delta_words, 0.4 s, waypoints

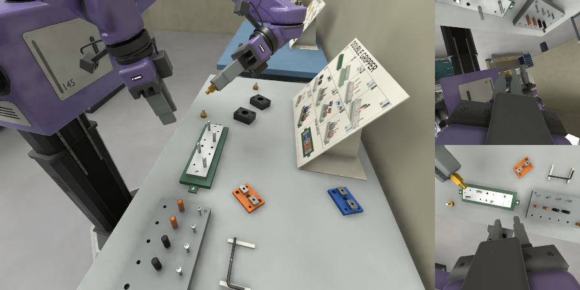R -104 236 355, 25 96 8, 12 5 -99, 27. L 1 213 443, -75 50 -43, 21 -43 -88, 12. Base. Camera 471, 0 68 73, 100 0 0

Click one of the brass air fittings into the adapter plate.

R left 15 down 13 near 14 tipnear 1 cw 6 tipleft 4 L left 1 near 1 tipaway 0 close 12 B500500500
